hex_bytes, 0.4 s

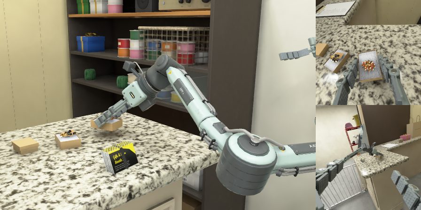R 421 75 1019, -92 7 -39, -33 42 85, 116. L -140 263 893, -70 63 34, 43 0 90, 50. Camera 1218, 0 24 97, 100 -1 0

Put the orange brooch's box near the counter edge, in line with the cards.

80080080080080080000081780778380080080097B
